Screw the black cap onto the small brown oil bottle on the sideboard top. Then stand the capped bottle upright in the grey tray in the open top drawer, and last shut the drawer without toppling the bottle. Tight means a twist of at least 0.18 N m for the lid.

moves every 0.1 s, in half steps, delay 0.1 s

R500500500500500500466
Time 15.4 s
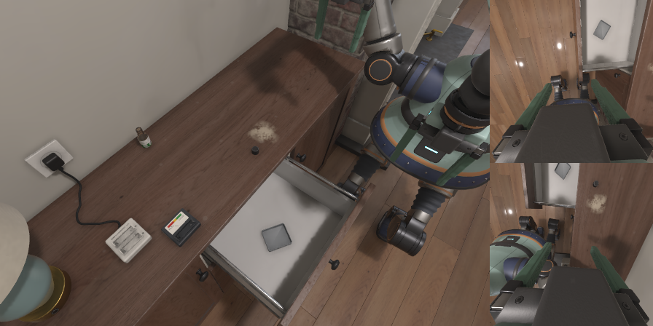C556 R550599398501600500423500563080e574573456 L581619322499600500422499563080e650578320

R494502500
R486506499498502502500e488508505
R472514498494504506500e471522512
R456522497491506509500e454534519
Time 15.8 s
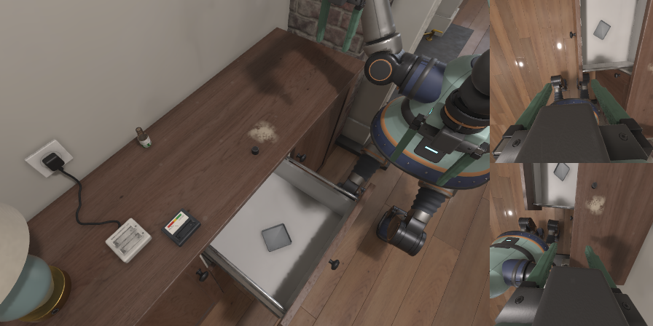C556 R548600398499600499423500564052e573574456 L581618322499600500422499563080e650578320

R436530495487508513500e452540520
R418536494483510517500
R408540495481510519500
R400542494480510521500
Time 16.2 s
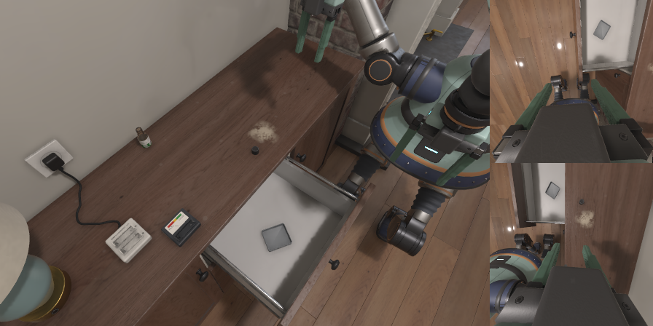C556 R532607397488599488427500569046e563582461 L581619322499600500422499563080e650578320

R398544492480512521500
R400544492480512521500
R402542494482512523500
R402540496482512523500
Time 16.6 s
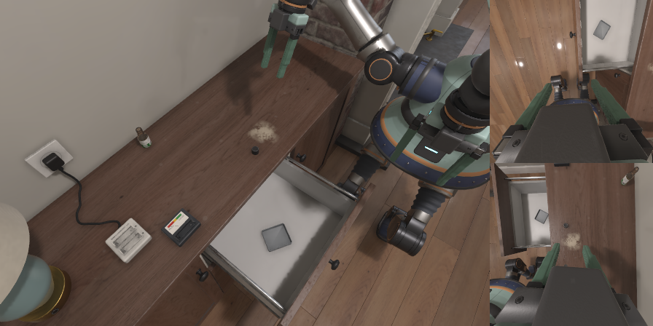C556 R510617395472593476434500575046e556593466 L581619322499600500422499563080e650578320

R402542496482512523500
R400542496484512523500
R402540494484512523500
R402540496484512523500
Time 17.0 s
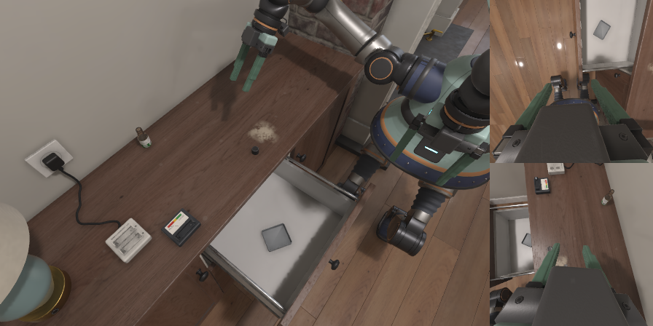C556 R489626394455583468441499580046e550605469 L581619322499600500422499563080e650578320

R402540496484512523500e482550503
R402538498484512525500e486540501
R402538498486512525500
R402540498486512525500
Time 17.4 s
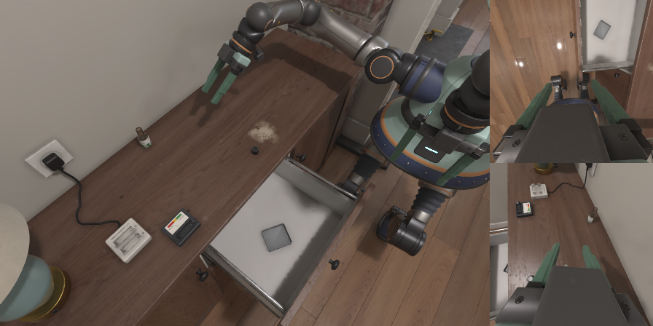C556 R467635393439570463448499585046e546616470 L581618322499600500422499563080e650578320

R400542498486512525500
R396540500486514527500e466606471
R400540502488514525500e465618457
R404540503488514523500e476598452
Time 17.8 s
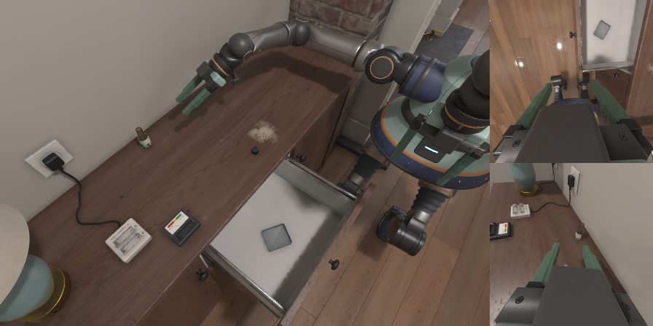C556 R446645393424553462456499590046e540631465 L581619322499600500422499563080e650578320

R418528500490510523500
R432530501491510517500
R452522502493508513500
R470512504497506510500
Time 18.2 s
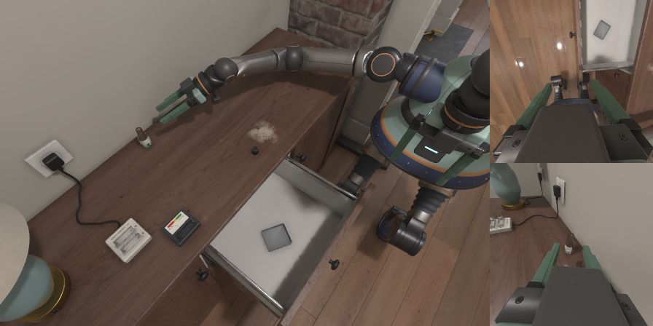C556 R429651392415538465462500592046e535648455 L581619322499600500422499563080e650578320

R484506503
hold
R498500502
hold
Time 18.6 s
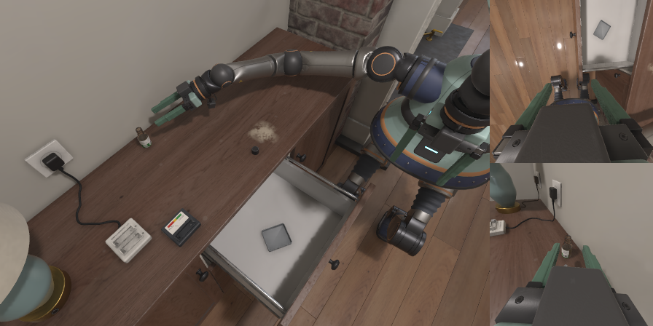C556 R426652392413535466464499593046e534651452 L581619322499600500422499563080e650578320

hold
R500500500498500500500
R494502496
R488506493
R479512484
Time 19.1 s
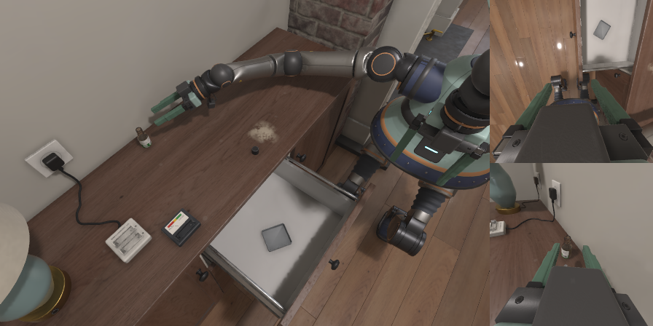C556 R425652392413535466464500593046e534651452 L581618322499600500422499563080e650578320

R470516478e485504459
R466516475e483496457
R466516477500500502500e485492459
R465518481e487490459
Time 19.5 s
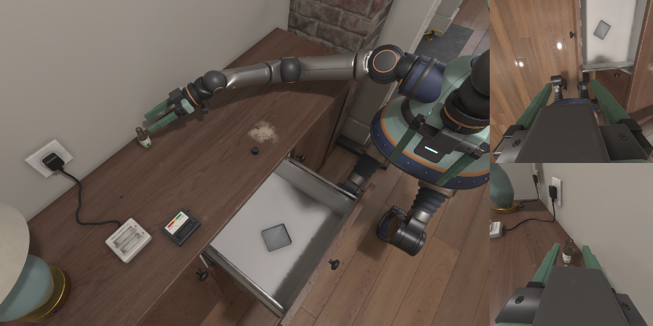C556 R419655388413535466464500593046e531652444 L581619322499600500422499563080e650578320

R469516488e489488463
R473514488e491488465
R477512490e490484469
R485508493
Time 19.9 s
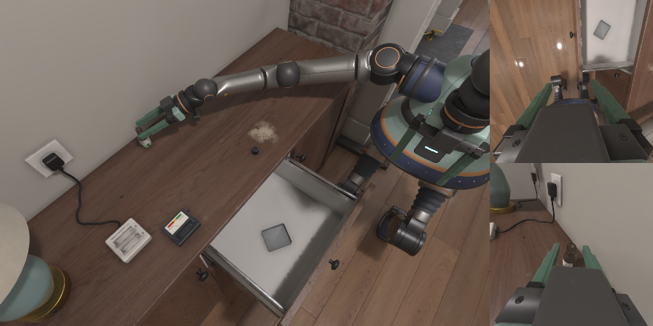C556 R412659384413534466463500593046e529649435 L581619322499600500422499563080e650578320

R492504499500500500460
R496504500500500500460
R498502500500500500460
R498500500500500500466e498490502
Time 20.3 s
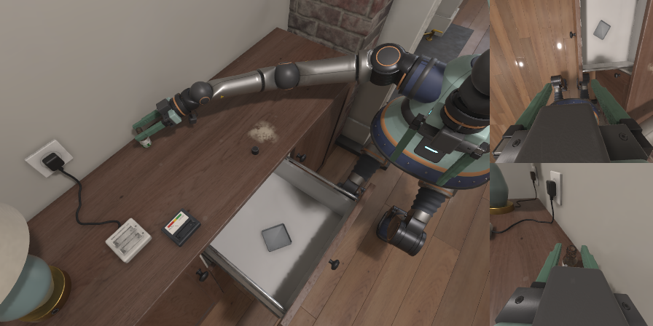C556 R410660383413534466463500593035e528648432 L581619322499600500422499563080e650578320

Re498492502
hold
hold
hold
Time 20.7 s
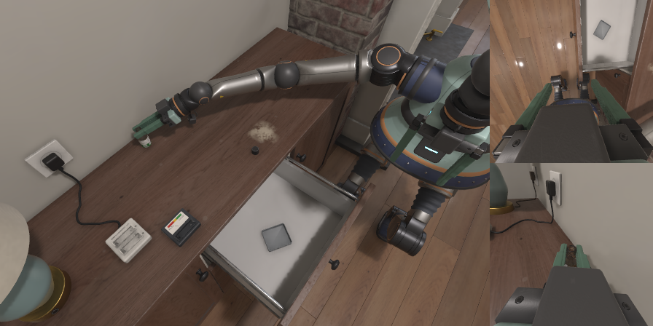C556 R410660383413534466463500593018e528647432 L581619322499600500422499563080e650578320

hold
R502496500
R502490500
R508486503
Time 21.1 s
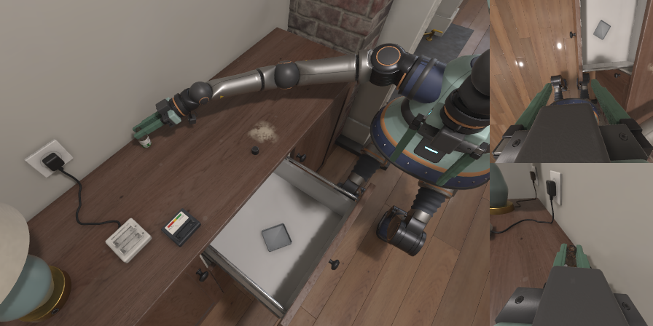C556 R410660383413534466463500593018e528647432 L581619322499600500422499563080e650578320

R518484505
R535486513
R549490516
R557494516
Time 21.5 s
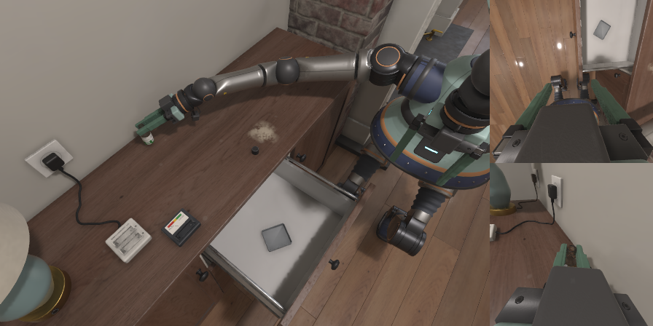C556 R414657385412534466464500593018e529647439 L581619322499600500422499563080e650578320

R561498517
R559502517
R557502514
R545506512
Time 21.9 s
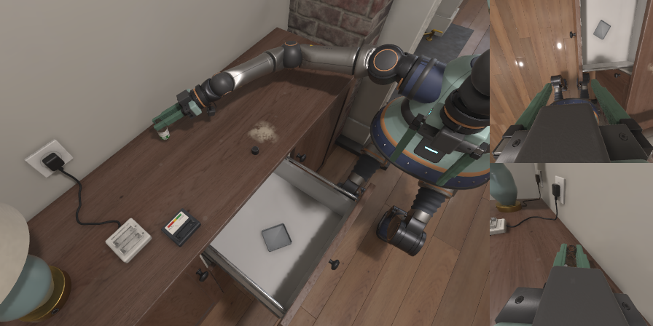C556 R427657389413534466464500593018e534643455 L581619322499600500422499563080e650578320

R533512509
R518514503
R506514502
R500510502
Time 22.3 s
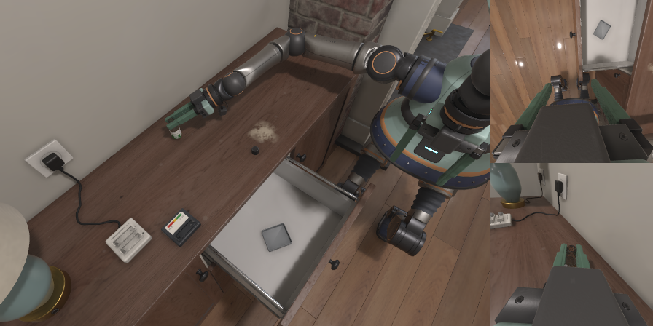C556 R435659390413535466463500593018e537638462 L581619322499600500422499563080e650578320

R500508500
hold
hold
hold
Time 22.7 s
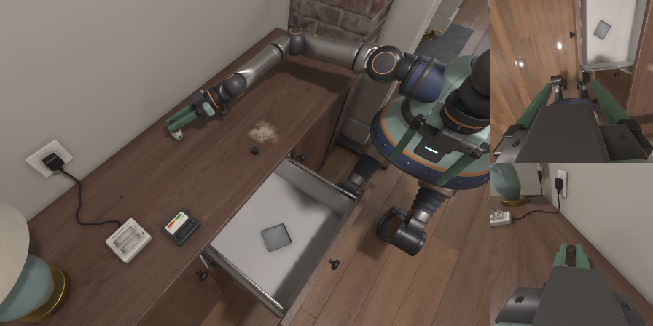C556 R435661391413535466463500593018e538638462 L581619322499600500422499563080e650578320

R500502500
R500506500
hold
R500506500500500500528
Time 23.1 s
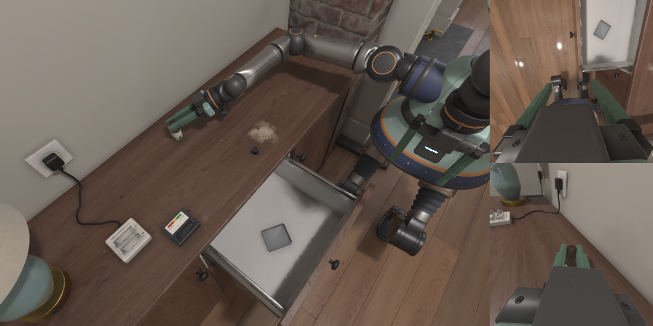C556 R435661391413534466463500593018e538638462 L581618322499600500422499563080e650578320

hold
hold
hold
hold
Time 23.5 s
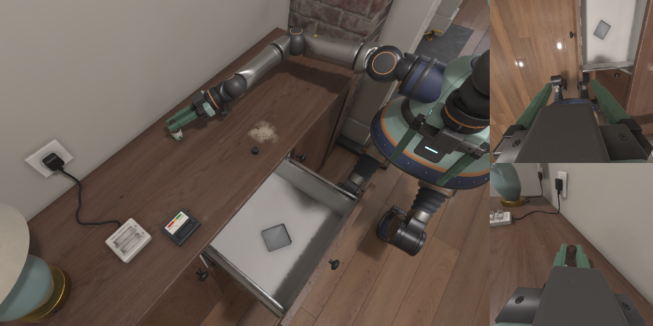C556 R435661391412534465463500593018e538638462 L581618322499600500422499563080e650578320

hold
hold
hold
hold
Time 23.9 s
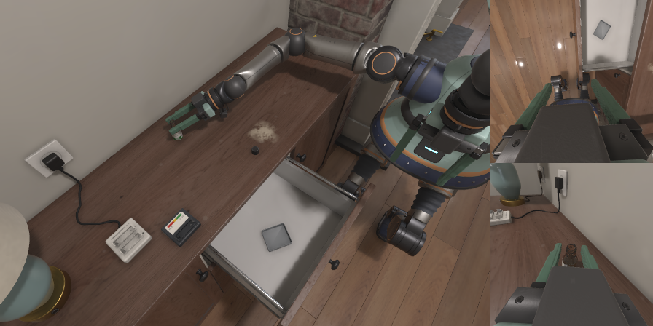C556 R435662391413534466463500593044e538638462 L581619322499600500422499563080e650578320

hold
hold
hold
R504496502
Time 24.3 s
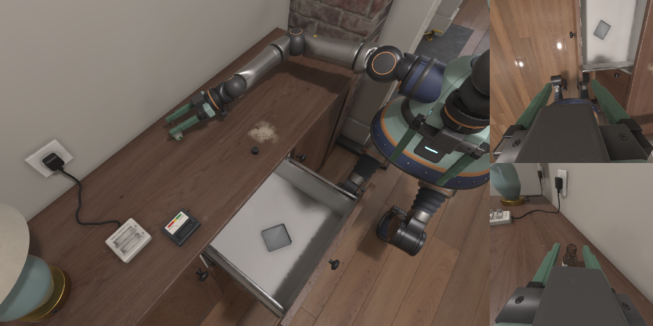C556 R435662391413534466463500593046e538638462 L581619322499600500422499563080e650578320

R510490505
R519480508
R527474510
R535466513
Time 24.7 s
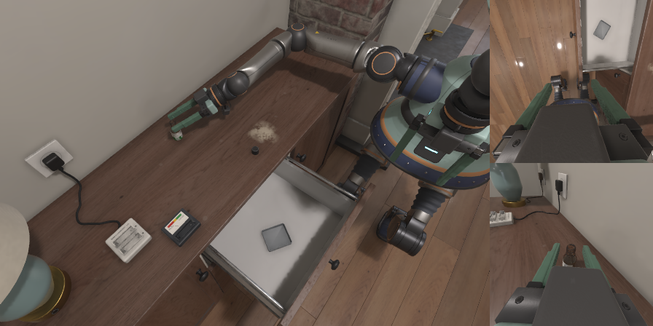C556 R438658392413534466463500593046e539635464 L581619322499600500422499563080e650578320

R543464511
R554470506502496494500
R564482499505494490500
R577498490507492485500
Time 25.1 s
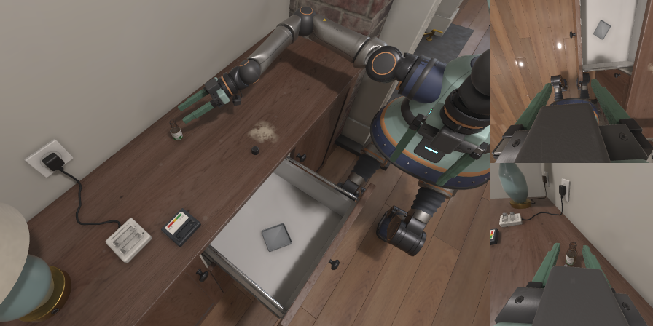C556 R448652394414537465462500592046e544625470 L581619322499600500422499563080e650578320

R590510483510488479500
R596516477512486477500
R598518475514486475500
R600520476514484473500
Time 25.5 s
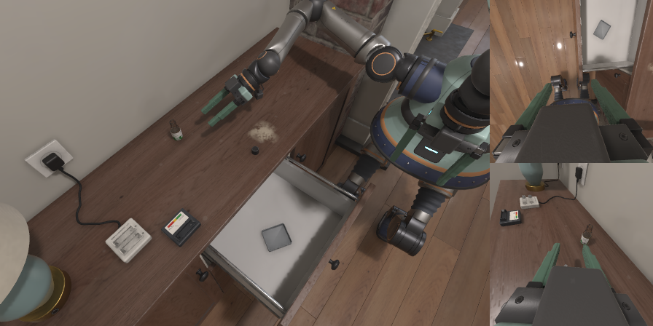C556 R468654390424552461454499589046e550615474 L581619322499600500422499563080e650578320

R602520474514484473500
R604522474514486475500
R604522476516486475500
R594518479516486477500
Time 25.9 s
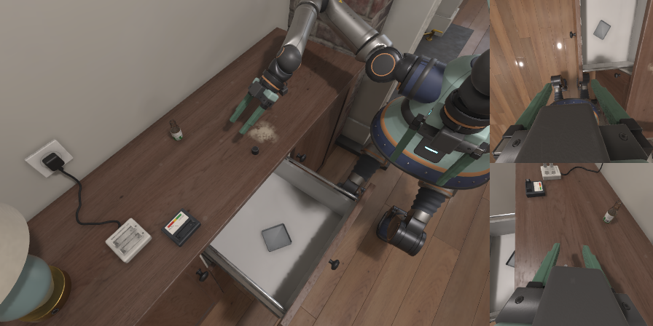C556 R491658385440570461445500583046e554608475 L581619322499600500422499563080e650578320

R575514484512488481500
R553510488507492487500
R533506492505496492500
R514502497502498496500
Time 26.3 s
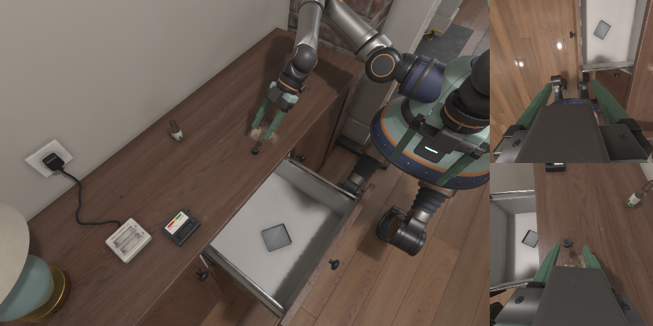C556 R506661382452579463439500579046e553607473 L581619322499600500422499563080e650578320

R504500498
hold
hold
hold
R498502498500496500500
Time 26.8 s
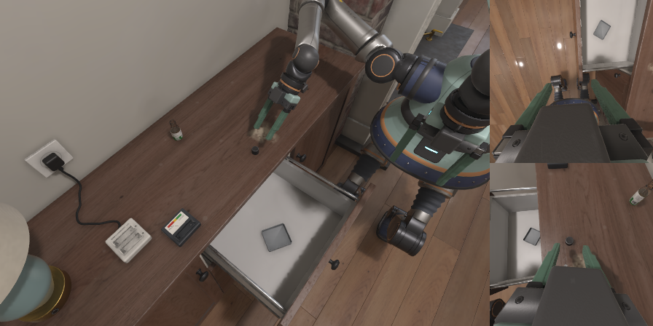C556 R507661382453580463438500579046e553607473 L581619322499600500422499563080e650578320

R496506496500490502500
R494512496498484502500
R492516495496480504500
R490518493496474504500
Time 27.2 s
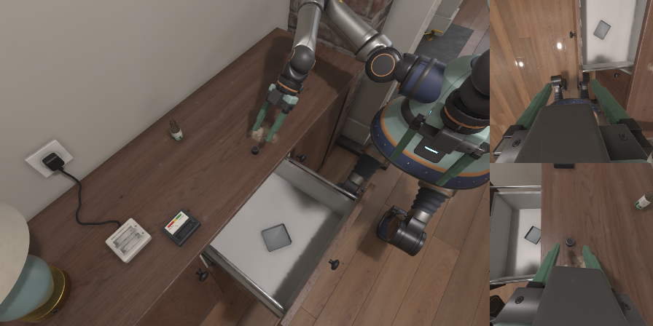C556 R507663381456579458431500573046e553608474 L581619322499600500422499563080e650578320

R489522491496470504500
R487524491496472504500
R489522489498478504500
R491524487500484502500
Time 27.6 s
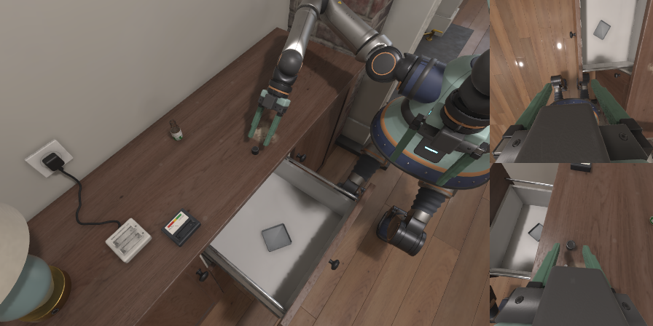C556 R504668379463577447418500557046e554610476 L581619322499600500422499563080e650578320

R489528485500490500500
R489526485
R493522487
R495512492
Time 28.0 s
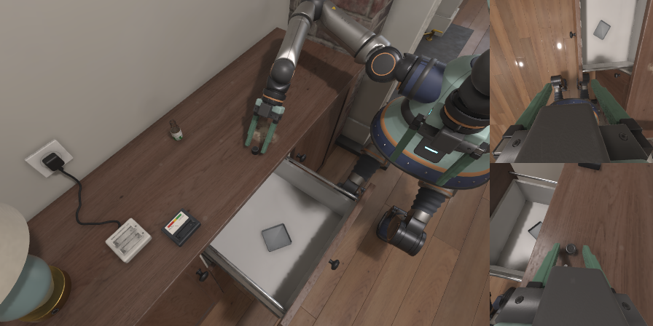C556 R502673376467576445414500552046e550614474 L581619322499600500422499563080e650578320

R496508496500500502460
R498504498500500502460
R500502498500500500460
R500500498500500500466
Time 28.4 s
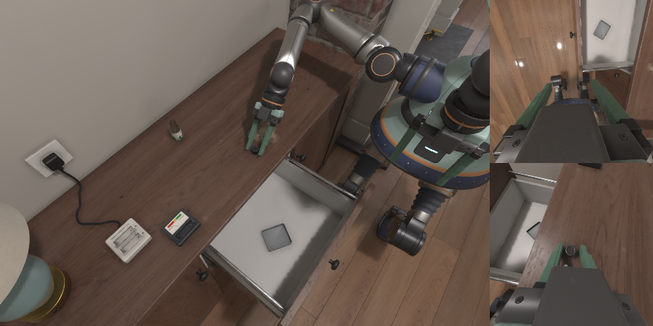C556 R501675375466576445414500552030e549616473 L581618322499600500422499563080e650578320

R500500500
R500500500
hold
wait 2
R500494500
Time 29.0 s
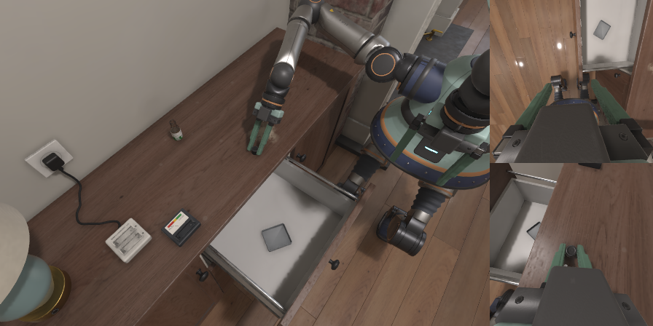C556 R501675375466576445414500552023e549616473 L581619322499600500422499563080e650578320

R500486500
R496474502
R488466503500504500500
R473460506500508498500
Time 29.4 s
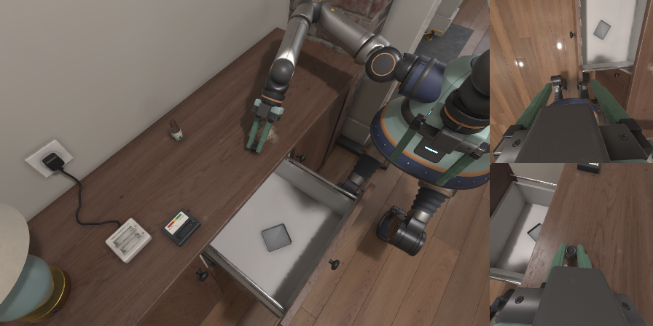C556 R501671375466576445415499552023e549616473 L581619322499600500422499563080e650578320

R457458511500512498500
R439460515498518500500
R424464518498522502500
R412468519500524502500
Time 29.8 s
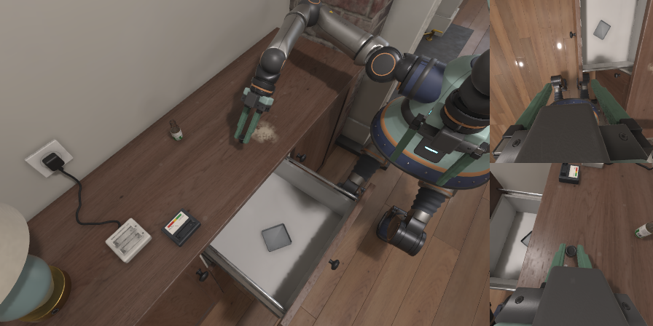C556 R489662377460576448421500561023e547618472 L581619322499600500422499563080e650578320

R404468523500528500500
R404472527500528500500e448614440
R404476529500530500500e452602424
R406478525500528500500e460564419
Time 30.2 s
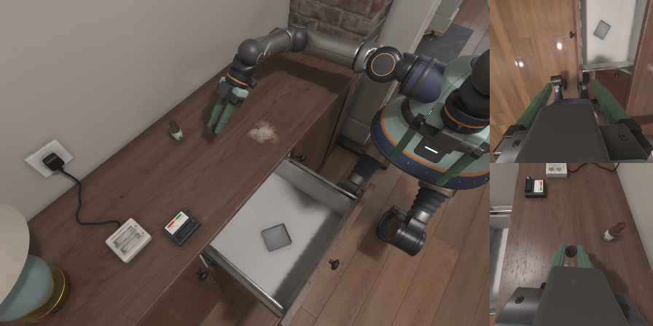C556 R469655382452576457434501575023e538635463 L581618322499600500422499563080e650578320

R410476521502526502500
R418482520502524502500
R426488518502522502500
R433494517502520502500
